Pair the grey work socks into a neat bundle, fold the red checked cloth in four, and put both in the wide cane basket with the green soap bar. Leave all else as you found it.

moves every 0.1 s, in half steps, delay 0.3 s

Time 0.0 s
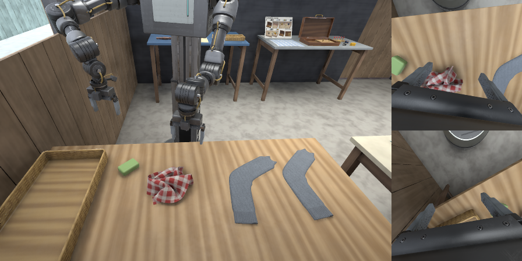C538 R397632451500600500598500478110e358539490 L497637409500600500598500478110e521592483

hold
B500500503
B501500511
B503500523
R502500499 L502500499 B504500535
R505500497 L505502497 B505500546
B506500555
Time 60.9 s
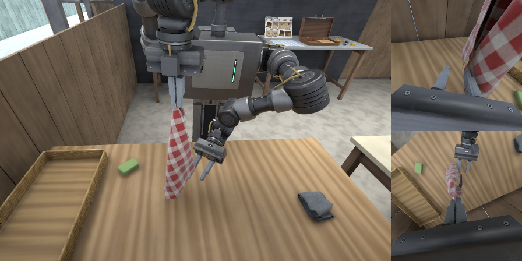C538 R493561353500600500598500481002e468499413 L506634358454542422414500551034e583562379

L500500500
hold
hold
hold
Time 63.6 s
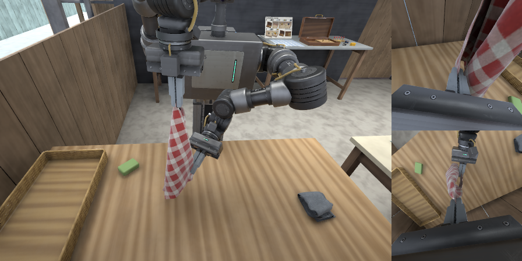C538 R493561353500600500598500481002e468499413 L501626356454542422414500551002e581560380

hold
R496512509501486490500 L523482506507510481500
R489524520498472477500 L548462513515524465500
R482534528495462464500 L570440518523538450500
R479536534492456459500 L576434524527548445500
R481540534489454456500 L584430526528556447500
R485540533485452455500e338568511 L589430525531560452500
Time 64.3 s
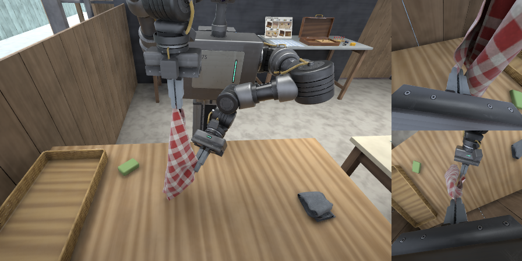C538 R492564355509600500599491493002e449501412 L508621357454554430420509559002e592547381

R489542532481454456500 L589428523533562459500
R492544531478454457500 L585426522534558465500
R501548529474454458500 L581422521538542473500
R514550524469452459500 L576418518539520477500
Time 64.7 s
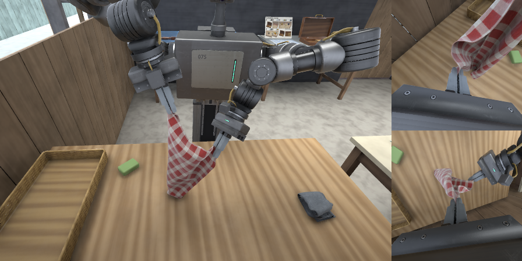C538 R489572361538593499590464525002e417513413 L524608362456580460452517586002e615531390

R539556518462452463500 L569412514541488478500
R557558511457452466500e469574486 L564408508539460477500e471426538
R573560507456454470500e493562471 L554408506534434474500e454422540
R580556502457458474500 L547412504525418474500e439414550
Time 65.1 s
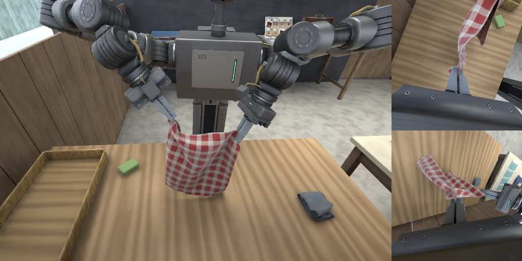C538 R490582367562578499564450558002e400530415 L539593366465593491476500597002e621521398

R582556501456464478500 L539418502518410472500e428406564
R581554498456466478500 L537420499511408472500e419408572
R573548498458470481500 L533426500507416475500e418422568
R560540499465476485540 L527440499504432478500e429450550
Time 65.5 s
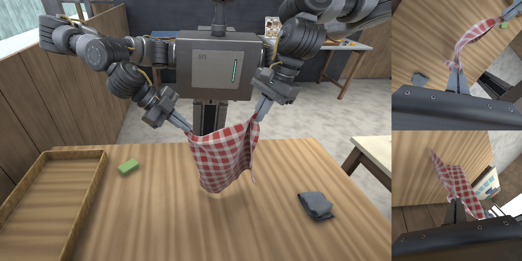C538 R506594368578563499530465589002e401542408 L551574367485599500429489570002e611504408

R537524499480486491540 L517464498501458488500
R517512498493494496537
R505502497498500499500
hold
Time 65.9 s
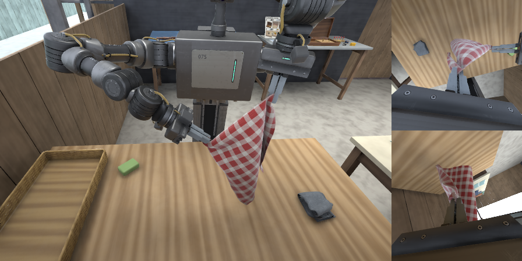C538 R518602368585553499511485598022e406550401 L556561367499600500404499529002e598493418

L499498502
R496500501496498501500
R489500501467480500500
R482500504436462498500
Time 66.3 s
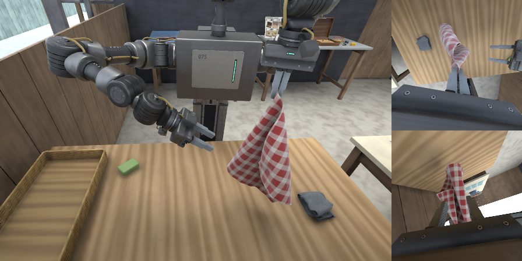C538 R519602367585553498511485598044e406551401 L556561367500600500404500528002e597493418

R476502506416450499500
R473502507407448499500e478494519
R474500506405448500500e480490520
R476502506404448502500e481494518
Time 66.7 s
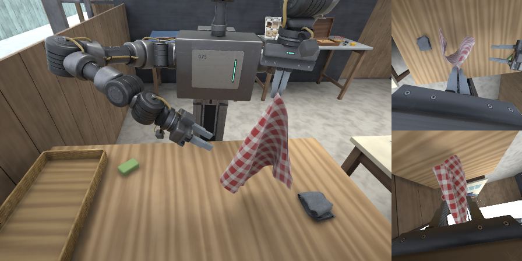C538 R516603368586552498490520597044e403551403 L556561367499600500404500528002e597493418

R476502504404448502500e481496518
R474502504402448501500e480494520
R474502506404450502500
R474500506404450502500
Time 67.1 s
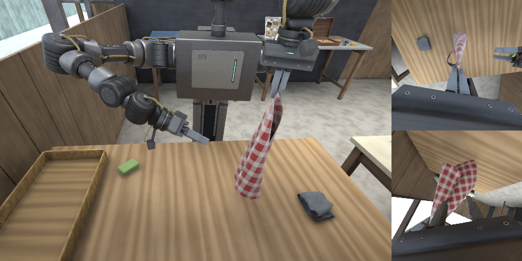C538 R511603369587550496464568564044e399550407 L556561367500600500404500528002e597493418

R476500506404450504500
R474502506404452504500e480498520
R476502506404452504500e480498520
R474502506402452503500e482498520
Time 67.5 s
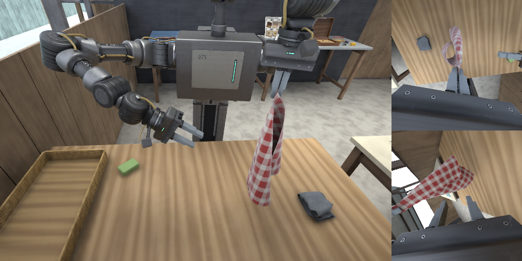C538 R505603370588547494453587485044e395550411 L556561367500600500404500528002e597493418

R476500504401454505500e478512521
R476500504401454505500e476518523 L500500500
R476502506403456506500
R476502504414460506500
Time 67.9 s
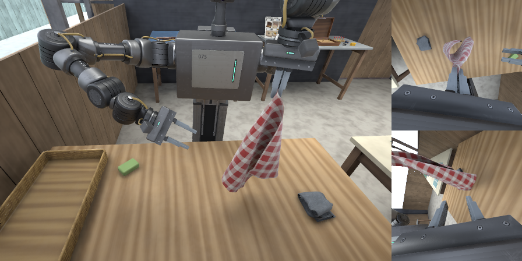C538 R500603371589545492466554423044e391550415 L556561367499600500404500528002e597493418

R485502502443474504500
R496500501
hold
hold
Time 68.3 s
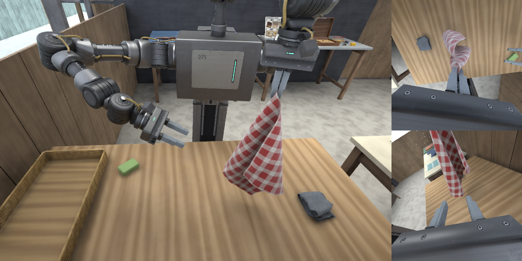C538 R496604372590543490487505401044e387552418 L556561367500600500404500528002e597493418

hold
hold
hold
hold
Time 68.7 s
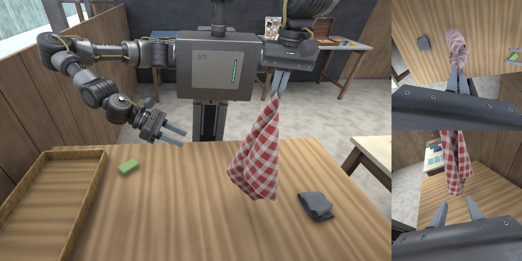C538 R496604372590542491489500401044e387552418 L556561367500600500404500528002e597493418

R502500501
hold
hold
hold
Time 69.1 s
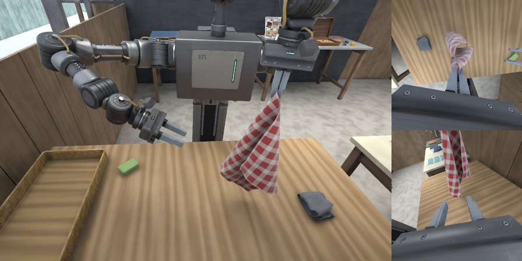C538 R496604372590542491489500401044e387552418 L556561367500600500404500528002e597493418

hold
hold
hold
hold
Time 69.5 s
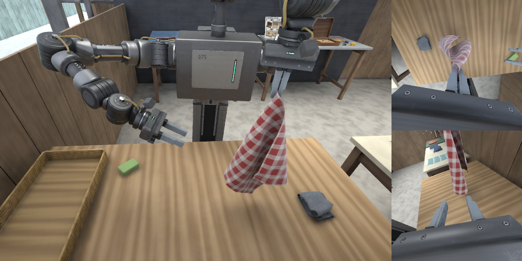C538 R496604372590542491489500401044e387552418 L556561367500600500404500528002e597493418

hold
hold
hold
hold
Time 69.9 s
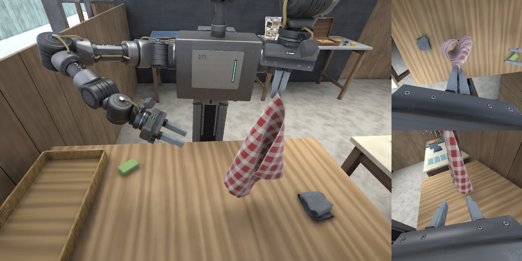C538 R496604372590542491489500401044e387552418 L556561367500600500404500528002e597493418

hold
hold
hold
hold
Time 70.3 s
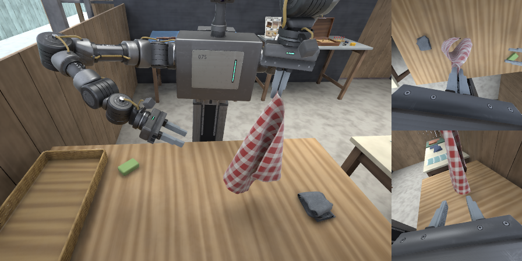C538 R496604372590542491489500401044e387552418 L556561367500600500404500528002e597493418

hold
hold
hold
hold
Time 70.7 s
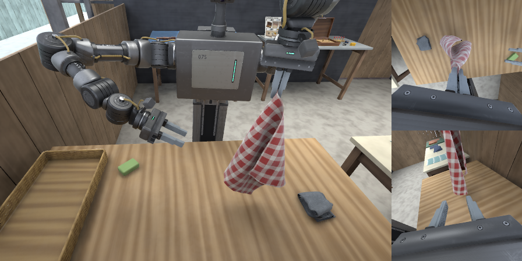C538 R496604372590542491489500401044e387552418 L556561367500600500404500528002e597493418

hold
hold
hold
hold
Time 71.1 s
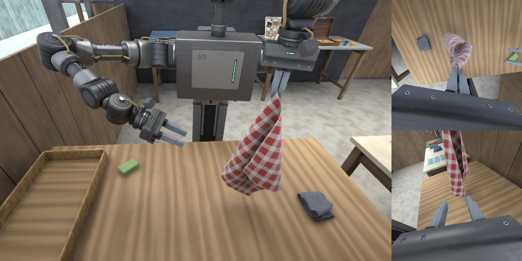C538 R496604372590542491489500401044e387552418 L556561367500600500404500528002e597493418

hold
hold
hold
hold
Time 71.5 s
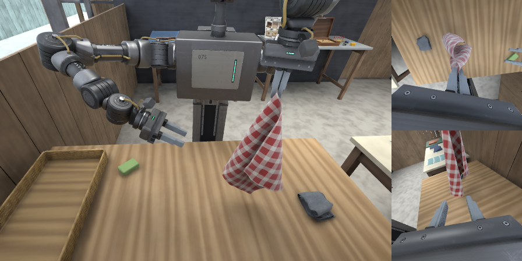C538 R496604372590542491489500401044e387552418 L556561367500600500404500528002e597493418

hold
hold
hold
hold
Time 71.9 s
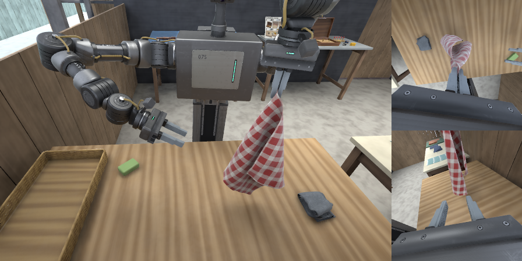C538 R496604372590542491489500401044e387552418 L556561367500600500404500528002e597493418

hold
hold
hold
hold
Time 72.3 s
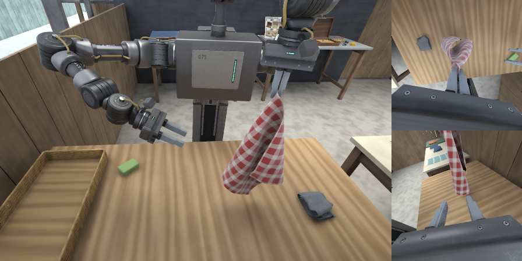C538 R496604372590542491489500401044e387552418 L556561367500600500404500528002e597493418

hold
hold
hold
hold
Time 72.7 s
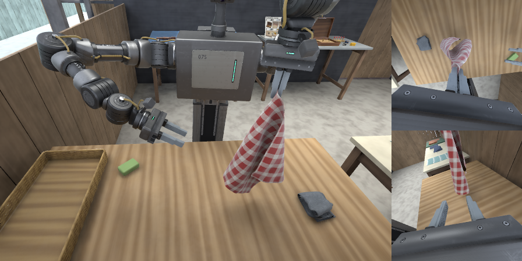C538 R496604372590542491489500401044e387552418 L556561367500600500404500528002e597493418

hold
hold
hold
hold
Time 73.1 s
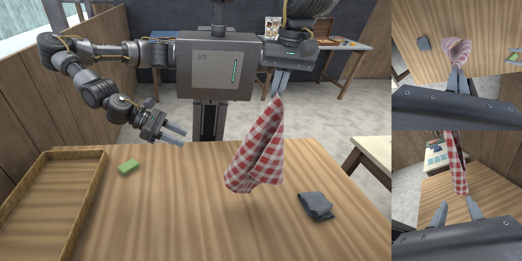C538 R496604372590542491489500401044e387552418 L556561367500600500404500528002e597493418

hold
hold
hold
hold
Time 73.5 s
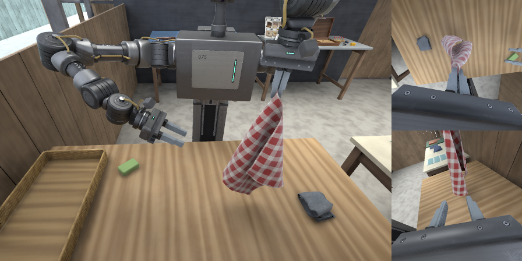C538 R496604372590542491489500401044e387552418 L556561367500600500404500528002e597493418

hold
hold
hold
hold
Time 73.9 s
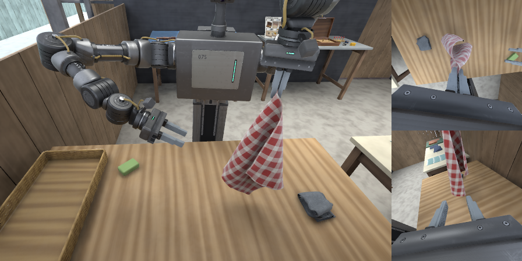C538 R496604372590542491489500401044e387552418 L556561367500600500404500528002e597493418

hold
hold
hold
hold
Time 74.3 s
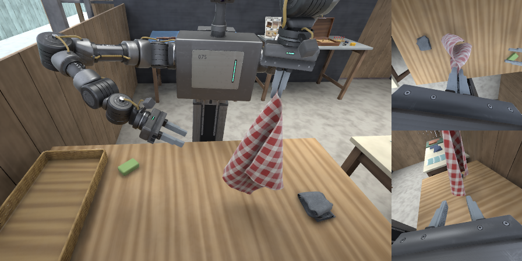C538 R496604372590542491489500401044e387552418 L556561367500600500404500528002e597493418

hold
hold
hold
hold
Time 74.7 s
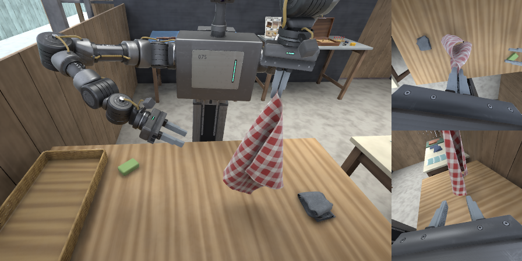C538 R496604372590542491489500401044e387552418 L556561367500600500404500528002e597493418

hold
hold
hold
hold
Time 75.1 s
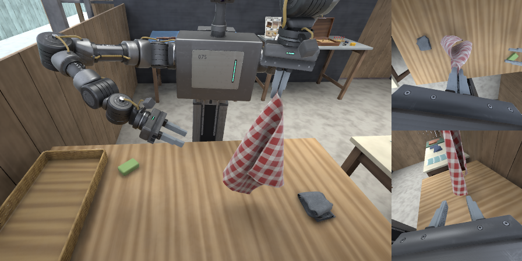C538 R496604372590542491489500401044e387552418 L556561367500600500404500528002e597493418

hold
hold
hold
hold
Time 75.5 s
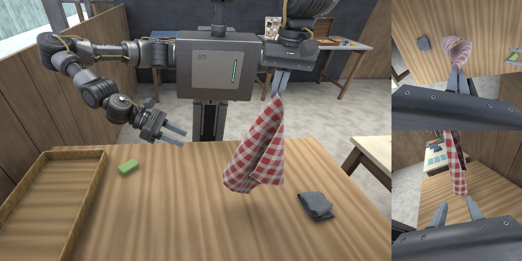C538 R496604372590542491489500401044e387552418 L556561367500600500404500528002e597493418

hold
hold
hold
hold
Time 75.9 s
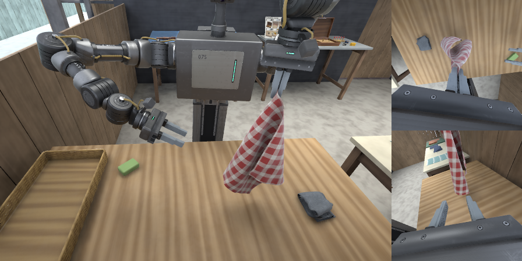C538 R496604372590542491489500401044e387552418 L556561367500600500404500528002e597493418

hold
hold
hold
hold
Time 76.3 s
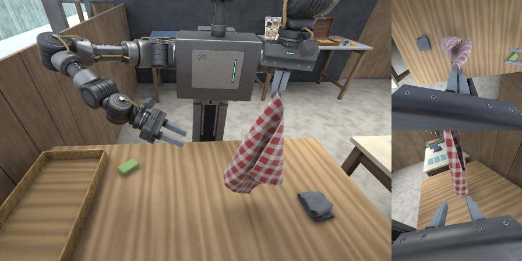C538 R496604372590542491489500401044e387552418 L556561367500600500404500528002e597493418

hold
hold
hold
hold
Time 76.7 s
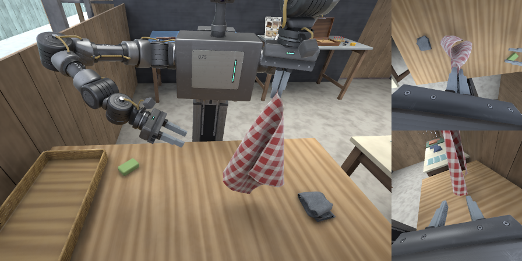C538 R496604372590542491489500401044e387552418 L556561367500600500404500528002e597493418

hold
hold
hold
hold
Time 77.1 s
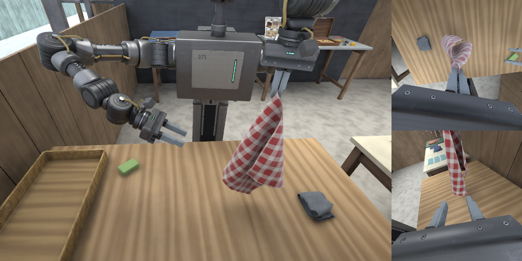C538 R496604372590542491489500401044e387552418 L556561367500600500404500528002e597493418

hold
R504500499
R527506493499506502500
R554512483499514502500
R580518478499520502500e553500441
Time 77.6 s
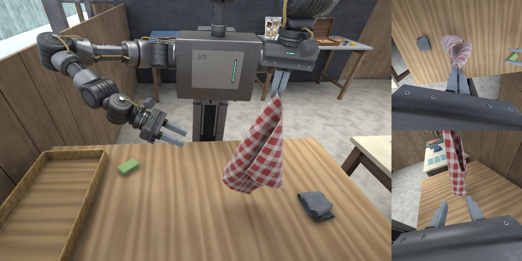C538 R496604372590542491489500401044e387552418 L556561367500600500404500528002e597493418

R592520472499522502500e565498432
R598520472501524502500e579502428
R599520470500524500500e585508429
R598522472500524500500
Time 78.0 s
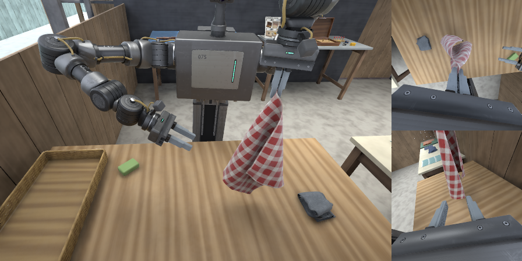C538 R508606368588543482480500402044e397552408 L556561367500600500404500528002e597493418

R592520472499524498500
R585518475499522498500
R570516479499518498500
R543508486499512498500
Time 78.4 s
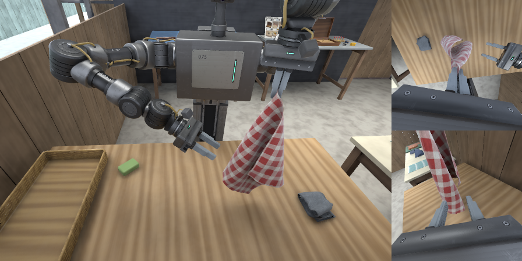C538 R529611362584544467463500407044e414555395 L556561367500600500404500528002e597493418

hold
hold
hold
hold
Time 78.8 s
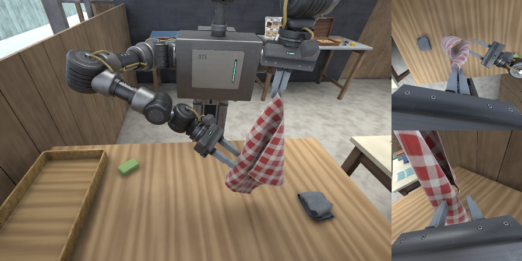C538 R539613359581542459455500411044e424558389 L556561366499600500404500528002e597493418

hold
hold
hold
hold
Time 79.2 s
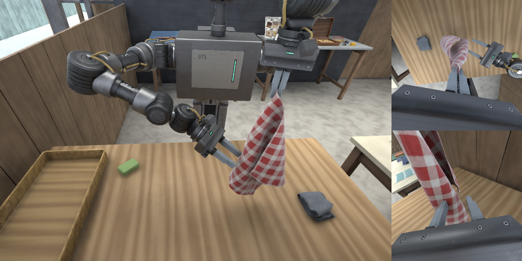C538 R539613359581542459455500411044e424558389 L556561367500600500404500528002e597493418

hold
hold
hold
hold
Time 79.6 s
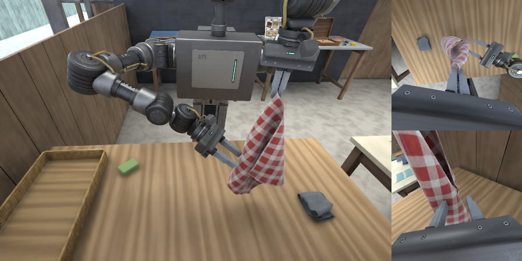C538 R539613359581542459455500411044e424558389 L556561367500600500404500528002e597493418

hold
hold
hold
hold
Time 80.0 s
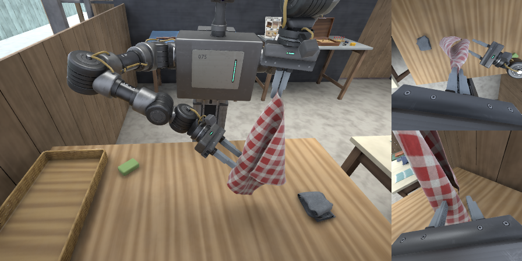C538 R539613359581542459455500411044e424558389 L556561367500600500404500528002e597493418

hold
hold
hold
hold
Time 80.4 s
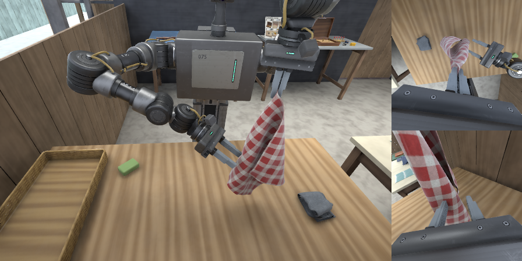C538 R539613359581542459455500411044e424558389 L556561367500600500404500528002e597493418

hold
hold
R491500487499500502492
R484500475499500502490e493492504
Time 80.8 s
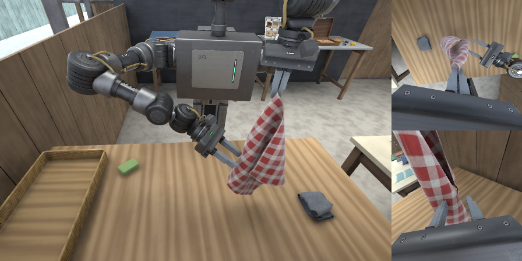C538 R539613359581542459455500411044e424558389 L556561367500600500404500528002e597493418

R494504469500500500500e500498500
R513512474e517506492
R527516482
R530514487
R520508495
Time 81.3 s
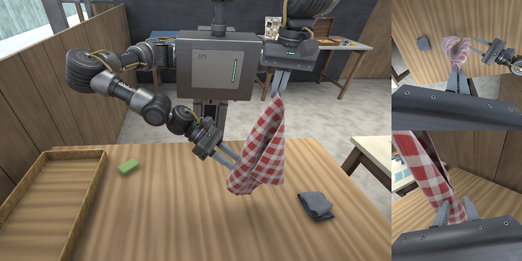C538 R538614354581542459455500411034e424558389 L556561367500600500404500528002e597493418

hold
R499500502
hold
hold
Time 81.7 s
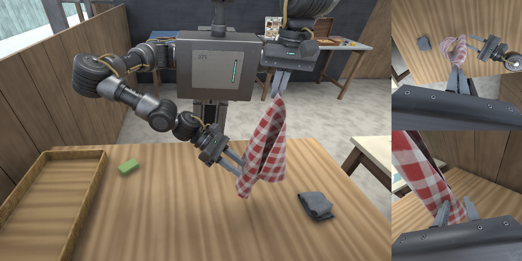C538 R542616352581542459455500411034e428560387 L556561366499600500404500528002e597493418

hold
hold
hold
hold
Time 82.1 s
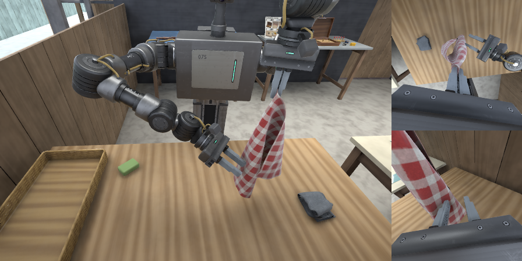C538 R542616352581542459455500411034e428560387 L556561367500600500404500528002e597493418

hold
hold
hold
hold
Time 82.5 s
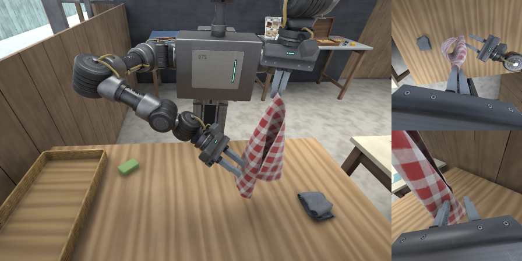C538 R542616352581542459455500411034e428560387 L556561367500600500404500528002e597493418

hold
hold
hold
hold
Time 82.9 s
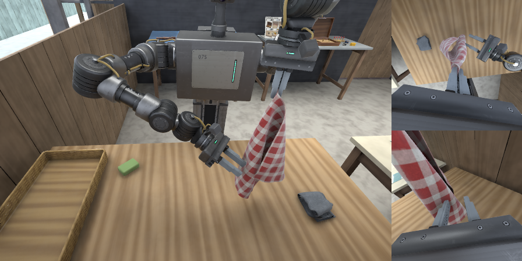C538 R542616352581542459455500411034e428560387 L556561367500600500404500528002e597493418

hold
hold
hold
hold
